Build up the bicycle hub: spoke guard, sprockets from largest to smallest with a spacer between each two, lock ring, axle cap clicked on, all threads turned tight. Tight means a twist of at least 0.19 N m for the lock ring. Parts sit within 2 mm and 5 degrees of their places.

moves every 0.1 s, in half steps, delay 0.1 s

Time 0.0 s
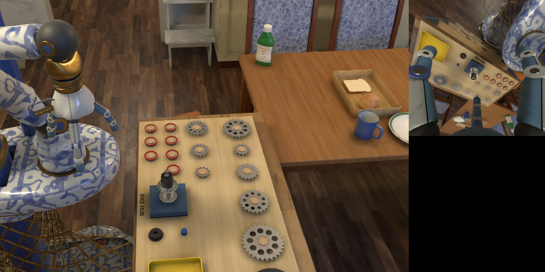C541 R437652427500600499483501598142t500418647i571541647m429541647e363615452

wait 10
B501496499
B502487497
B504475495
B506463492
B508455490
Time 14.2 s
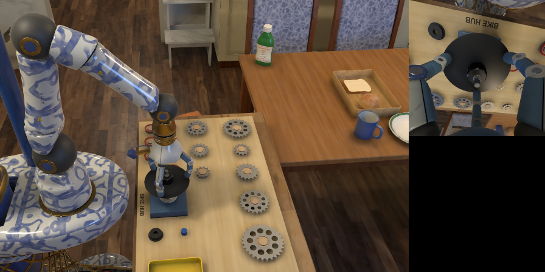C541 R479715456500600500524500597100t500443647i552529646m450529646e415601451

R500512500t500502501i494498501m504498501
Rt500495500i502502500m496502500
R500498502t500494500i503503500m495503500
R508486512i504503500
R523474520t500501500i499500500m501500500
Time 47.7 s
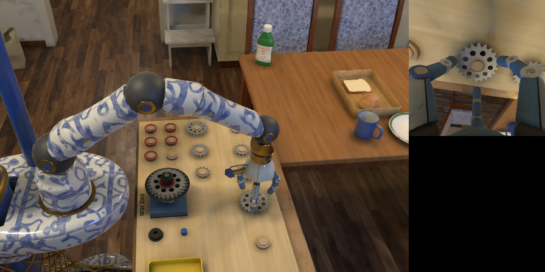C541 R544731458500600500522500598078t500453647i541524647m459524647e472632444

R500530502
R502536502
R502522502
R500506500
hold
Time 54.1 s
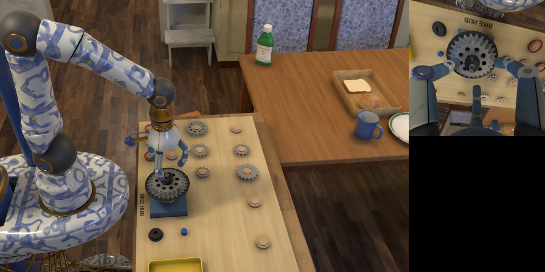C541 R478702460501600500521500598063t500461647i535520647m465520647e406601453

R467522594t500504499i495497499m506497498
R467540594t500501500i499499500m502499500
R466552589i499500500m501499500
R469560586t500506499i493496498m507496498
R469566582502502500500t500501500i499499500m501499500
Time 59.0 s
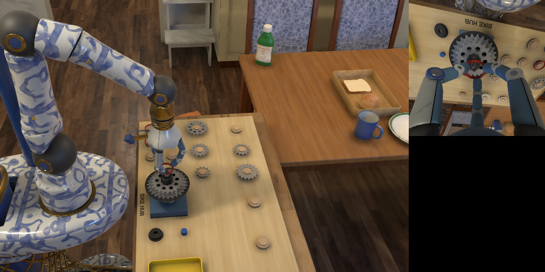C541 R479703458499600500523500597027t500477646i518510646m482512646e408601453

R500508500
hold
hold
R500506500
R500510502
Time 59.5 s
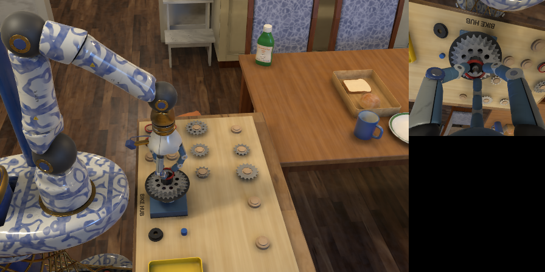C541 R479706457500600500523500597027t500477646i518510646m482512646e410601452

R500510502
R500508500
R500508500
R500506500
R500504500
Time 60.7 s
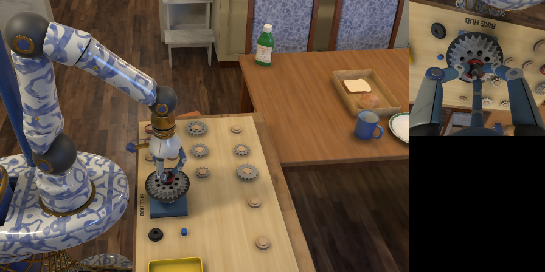C541 R479709457500600500523500597028t500477646i518510646m481512645e412601452

R502478502t500490501i510506501m490505501
R502458513t500487501i512508501m488507501
R511444543t500485500i514508500m487508500
R518444572t500490500i510506500
R524464596
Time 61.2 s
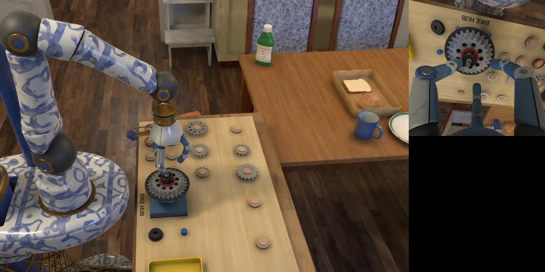C541 R480702461500600500523500597056t500463647i531518647m469518647e408601453

R528488606t500499500
R529506611502502500500
R527518612
R527526610e586516505
R527532610e594524510
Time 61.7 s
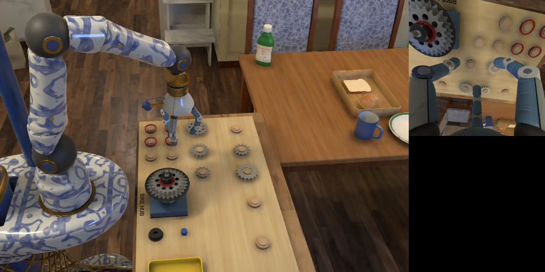C541 R486699489499600499525501597068t500458647i536521646m464521646e421602454

R528538606
R526542606500500498500
R526548604
R524552604
R525558600
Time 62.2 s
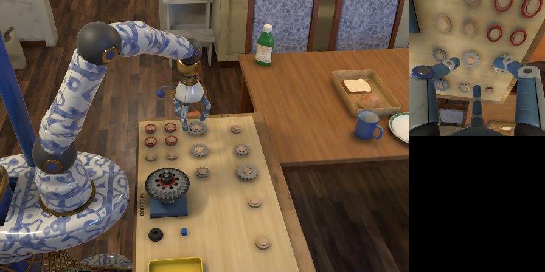C541 R493710520499600499525501597068t500458647i536521646m464521646e445611461

R524564594
R522568583
R516568568
R510558544
R506546521
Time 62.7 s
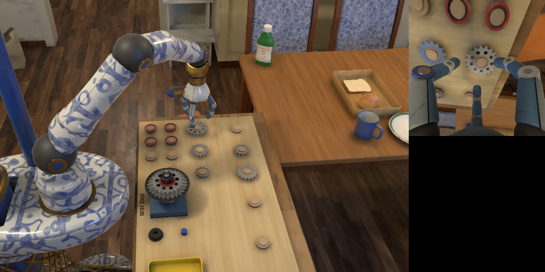C541 R498726541499600499525501597068t500458647i536521646m464521646e460626477

R505524507
R502508502
hold
hold
R500504498
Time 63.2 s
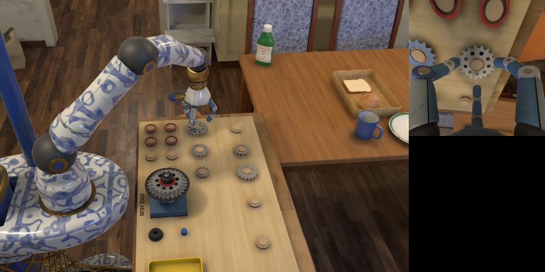C541 R498731543500600500525500597068t500458647i536521646m464521646e463630480

R498520500
R496534499
R496528499
R498514500
R500504498
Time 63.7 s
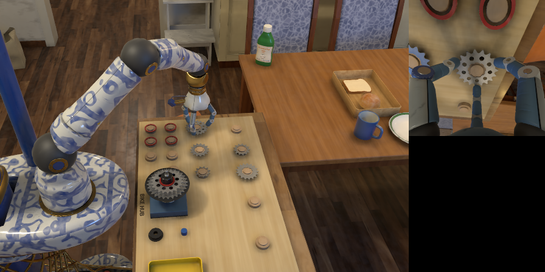C541 R498736543500600500525500597068t500458647i536521646m464521646e464632482

R500504498
hold
R500502500t500503500i498499501m502499501
Rt500505500i496497501m504497501
Rt500505500
Rt500505500i495497500m505497500
R500502498t500505500
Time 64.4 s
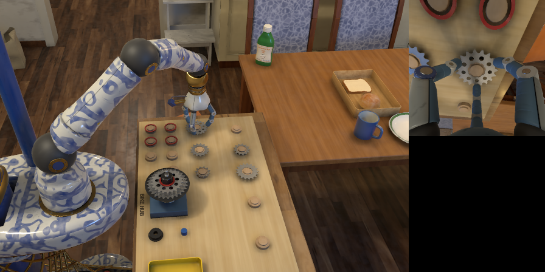C541 R498736543500600500525500597063t500462647i536520647m465520647e464632482

Rt500501500i494497500m505497500
Ri498499500m501499500
Rt500506498i493496498m507496498
Rt500512497i486492496m514492496
R500502498t500516495i481489493m519489493
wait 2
R499482496
R498462489
R491440468
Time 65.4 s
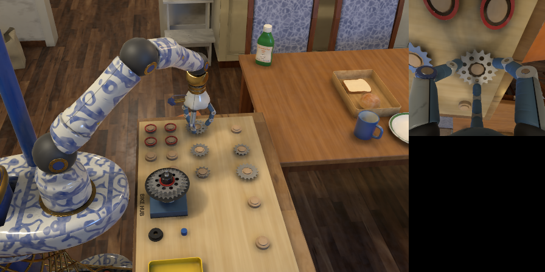C541 R498733543500600500525500597061t500463647i534520647m467520647e463631481

R487430445
R483430424
R480438415
R479446411
R478450409
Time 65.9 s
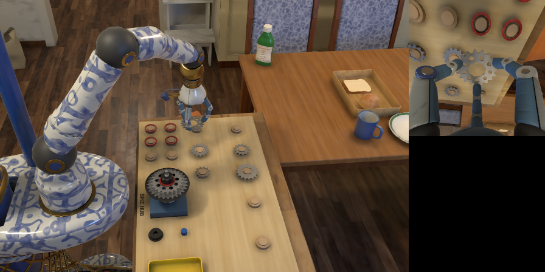C541 R494717526501600500525499597061t500463647i534520647m467520647e453617468

R478454405500502502500
R477456402
R477460400
R477464402
R477466400
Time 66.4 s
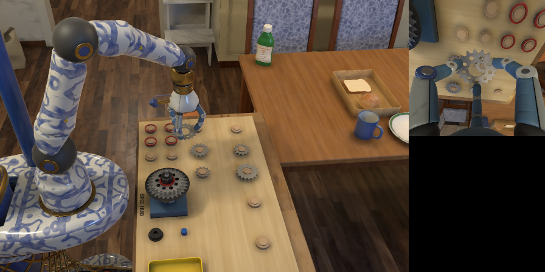C541 R489705501501600501525499597061t500463647i534520647m467520647e434606455

R477468398
R475472398
R475478398
R475484398
R477494398
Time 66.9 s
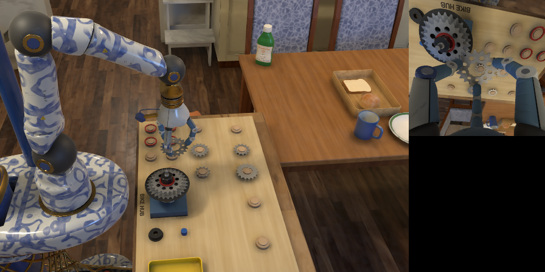C541 R483699474500600500525499597061t500463647i534520647m467520647e413601453

R479512411
R484530428
R491536458
R497534483
R500520498
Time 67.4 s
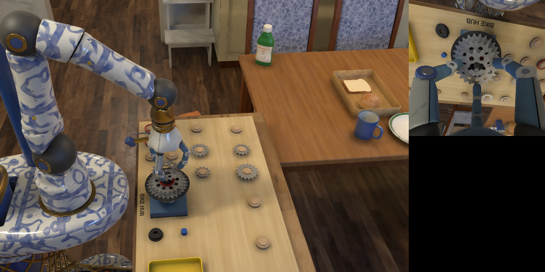C541 R479703457500600500525500597061t500463647i534520647m467520647e408601453

R500508502
hold
hold
R500504500
R500508500
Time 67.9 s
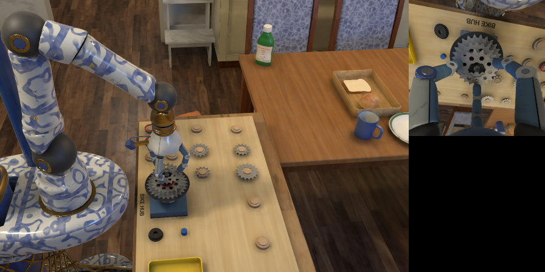C541 R479706456500600500525500597061t500463647i534520647m467520647e410601453

R500510500
R500508500
R500508500
R502506498
R500504500
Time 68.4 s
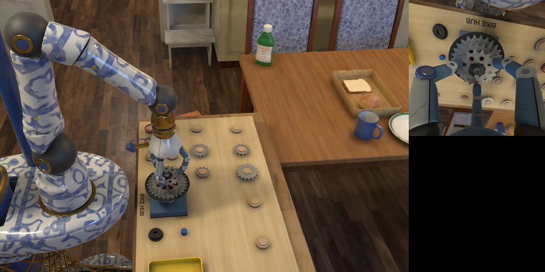C541 R479709456500600500525500597061t500463647i534520647m467520647e411601452

R500502500
hold
hold
R500512500
R500522500t500515496i481489494
R500520500t500510497i486492496m514492496
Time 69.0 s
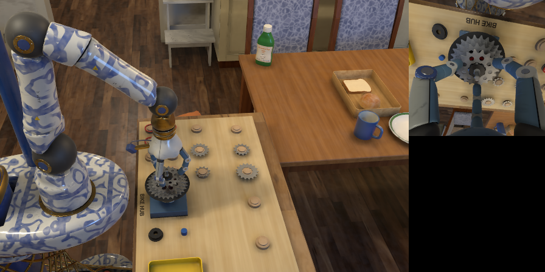C541 R479710456500600500525500597061t500463647i534520647m467520647e412601452

R498510500t500501499i495497498m504497498
R500504500t500495500i502501500m497501500
R500498500t500494500i503502499m496502499
R500480500t500494500i504502500m496503500
R499458504t500503500i497499500m503499500
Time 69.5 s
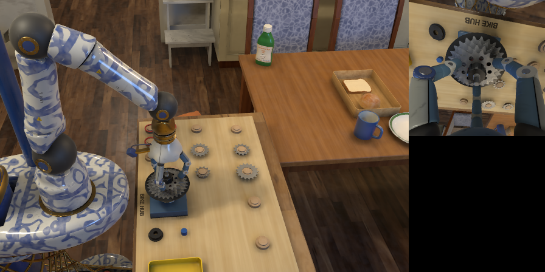C541 R479713457500600500525500597064t500460646i535520647m465520647e414601451

R500438524t500511500i491495500m510495500
R500430549t500512500i490494500m510494500
R498454579t500501500i498499500m502498500
R497486599t500506499i492495498m508495498
R497514607t500503500i497498500m503498500
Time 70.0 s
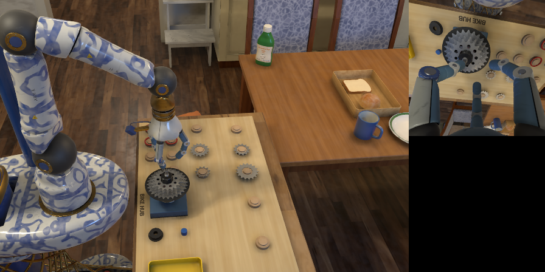C541 R479699466500600499525501597049t500468647i529516646m472516647e406601454

R499530608t500505499i495497499m505497499
R498540603t500500501i500500501m500500501
R498546601502498500500t500503499i496498499m504498499
R498550601t500507498i491495497m509495497
R497556599t500500501i501500500m499501500e593522512
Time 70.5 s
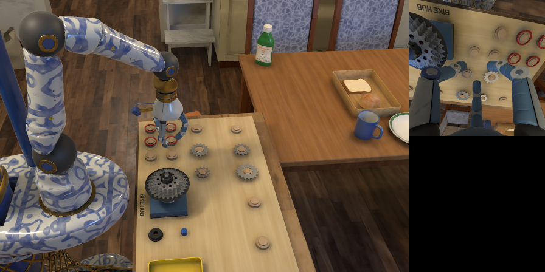C541 R478706494500600499525501597041t500471646i525514646m476514646e420602454

R497560595t500498501
R498564591
R498564583
R498562571i501501501
R500552549502498498500
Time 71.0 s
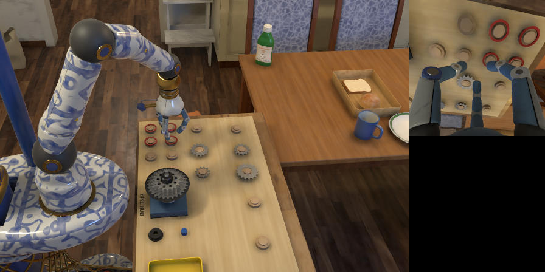C541 R477722518499600499525501597041t500471646i525514646m475514646e443610462

R499538528
R498520512
R499508504
hold
R500500498500500500500
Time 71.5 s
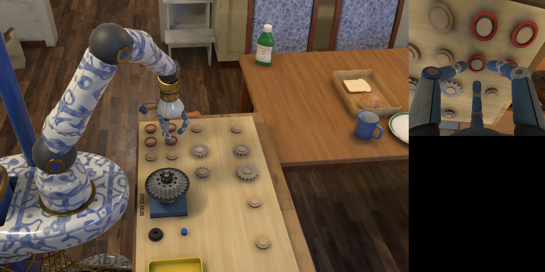C541 R476730525500600500524500597042t500471646i525514647m475514646e450615468

R500502500
R498522500
R498540500
R500532500
R500510500
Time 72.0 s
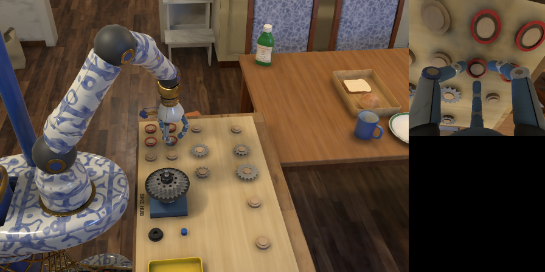C541 R476736525500600500524500597042t500471646i525514647m475514646e452617470

hold
Rt500502500i497499500m501499501
Rt500505500i495498500m503498501
Ri495497500
Rt500505500i495497500m505497500
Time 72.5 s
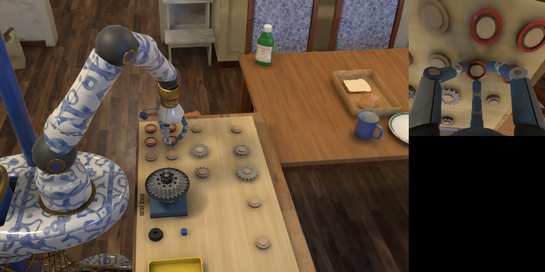C541 R476736525500600500524500597037t500474647i523514647m476514647e453617470

Rt500501500i498498499m502499499
Rt500504498i494496497m507496497
Rt500505497i493495496m507496496
Rt500506498i493495497m507496497
Rt500504499i493496498m507496498
Rt500505499i492496497m508495497
Rt500506498i491495496m509495496
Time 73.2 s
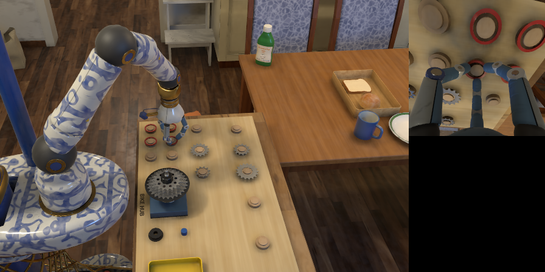C541 R476736525500600500524500597028t500478645i519511646m481511646e452617470

R500500498t500507497i490494495m510494495
R500480498t500508497i489494495m511494495
R501454494
R500426480
R501410460
R501408439
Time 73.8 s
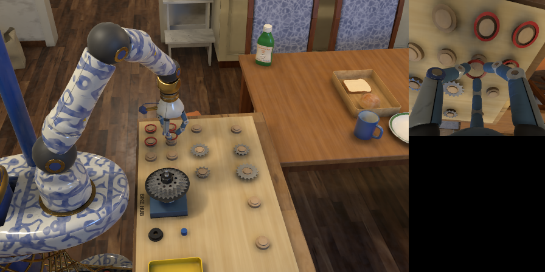C541 R476727523500600500524500597028t500478646i519511646m481511646e447613466

R501416423
R502428411
R503436403
R502444397
R503452393
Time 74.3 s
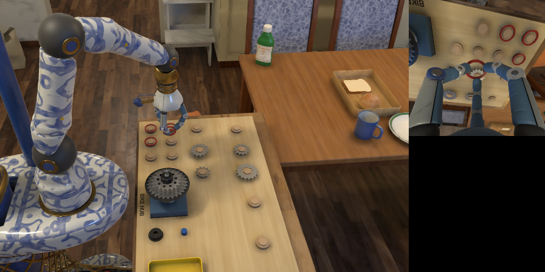C541 R477706503501600500524499597028t500478646i519511646m481511646e425603455

R503460391
R501470389
R502480385
R504494387500500500500
R504518399
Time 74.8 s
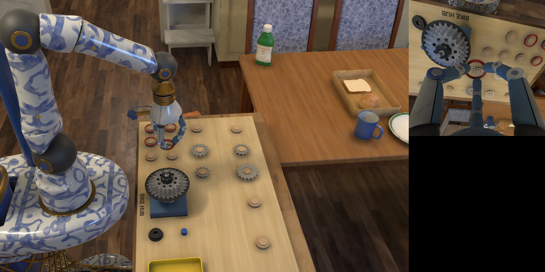C541 R478697474500600500524500597028t500478646i519511646m481511646e406601455

R502538417
R500544451
R500540480
R499526496
hold
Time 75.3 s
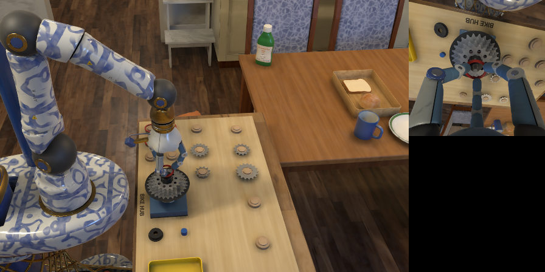C541 R479705457500600501524499597028t500478646i519511646m481511646e409601453

hold
hold
R502506500
R502510500
R500512498
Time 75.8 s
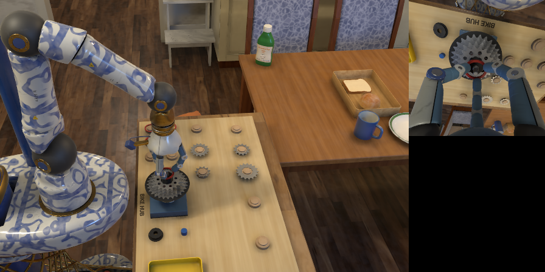C541 R479706457500600500524500597028t500478646i519511646m481511646e410601453

R500510498
R500508500
R500506500
R500506500
hold
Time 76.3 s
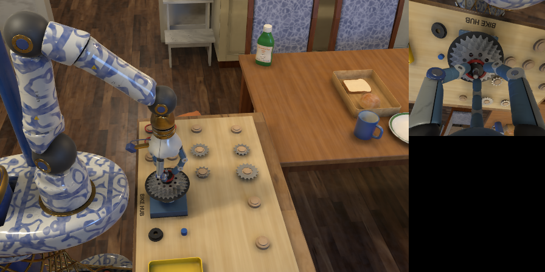C541 R479709457500600500524500597028t500478646i520510646m481511646e411601452

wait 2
R500502500t500504498i492496497m506496497
Rt500497500i500501499m499500500
R500498500t500495501i503502501m496501501
R500482500t500489501i509506501m490505501
R506464503t500485501i514508501m486508501
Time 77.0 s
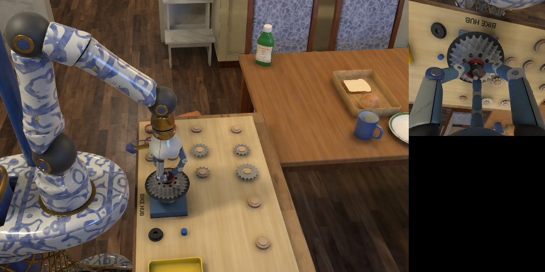C541 R479709457500600500524500597030t500476646i520511646m480512646e411601452

R528456513
R554464526i507504500
R579488538500500502500t500498500
R590510544
R594526545
